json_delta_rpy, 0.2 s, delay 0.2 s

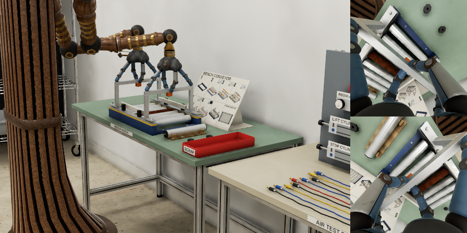R 605 -132 1020, 0 0 -100, 0 100 0, 13, tips 0 -16 177, 142 0 160, 0 17 178, -143 0 160. L 607 208 1021, 0 0 -100, 0 100 0, 13, tips 0 13 178, 141 0 161, 0 -19 178, -141 0 162. Base. Camera -933 -2466 1568, 54 80 -24, 83 -56 0

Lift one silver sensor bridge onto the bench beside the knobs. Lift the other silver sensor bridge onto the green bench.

{"right": {"position": {"x": 0.0, "y": -0.7, "z": 11.3}, "grip": 0.00}, "left": {"position": {"x": 0.4, "y": 0.7, "z": 10.6}, "grip": 0.00}}
